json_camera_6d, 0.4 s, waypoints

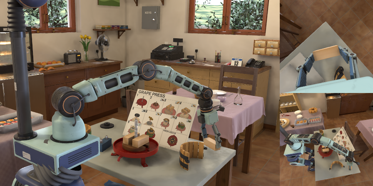R 378 255 1588, 22 92 33, 45 20 -87, 93. Base. Camera 674, 1 -97 -23
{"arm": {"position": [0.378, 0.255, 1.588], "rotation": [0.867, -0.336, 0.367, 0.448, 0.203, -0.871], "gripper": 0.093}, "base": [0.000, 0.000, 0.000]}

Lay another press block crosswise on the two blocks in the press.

{"arm": {"position": [0.307, 0.181, 1.531], "rotation": [0.814, -0.352, 0.462, 0.547, 0.194, -0.815], "gripper": 0.080}, "base": [0.000, 0.000, 0.000]}
